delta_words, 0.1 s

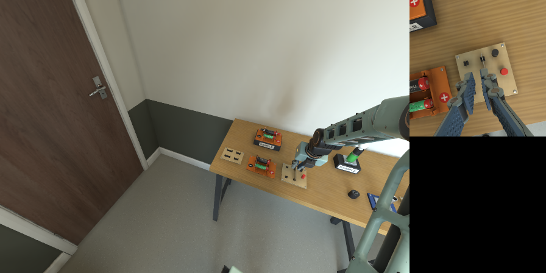R 441 613 473, 15 93 33, 91 0 -41, 13. Base. Camera 700, 0 67 74, 100 0 0

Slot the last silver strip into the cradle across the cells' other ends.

R right 13 down 2 near 4 tipaway 0
